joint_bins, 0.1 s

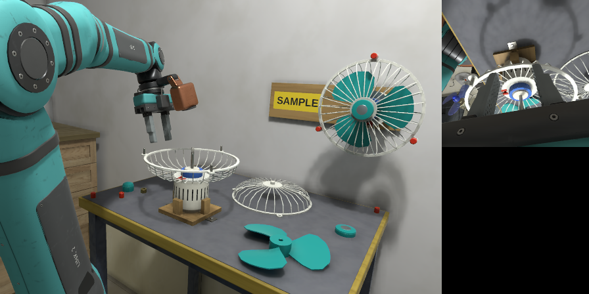R joints -32 -23 113 -14 98 119, 364 126 1034, 1 -27 -96, 100 3 0, 47. Camera -216 -491 1185, 80 56 -20, 58 -81 6

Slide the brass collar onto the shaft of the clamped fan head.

120 128 130 124 125 123 78
